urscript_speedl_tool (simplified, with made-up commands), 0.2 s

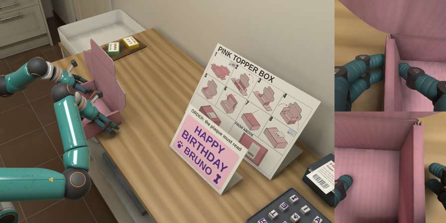R -235 889 867, 45 84 28, 63 -8 -78, 100, tips 0 -59 146, 12 58 147, -12 58 147. L -329 871 1042, 62 71 33, 54 -8 -84, 14, tips 0 17 143, 12 -13 144, -12 -14 144. Base. Camera 912, 0 69 72, 100 0 0

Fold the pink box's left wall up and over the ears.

right: speedl(in_tool([0.000, 0.000, 0.000, 0.00, 0.00, 0.00]), a=5)
right: rq_move(49)
right: set_thumb([0.000, 0.000, 0.000])
right: set_index([0.000, 0.000, 0.000])
right: set_middle([0.000, 0.000, 0.000])
left: speedl(in_tool([0.013, 0.004, -0.020, -0.18, 0.01, -0.21]), a=5)
left: rq_move(255)
left: set_thumb([0.000, 0.000, 0.000])
left: set_index([0.000, 0.000, 0.000])
left: set_middle([0.000, 0.000, 0.000])
set_base([0.000, 0.000, 0.00])
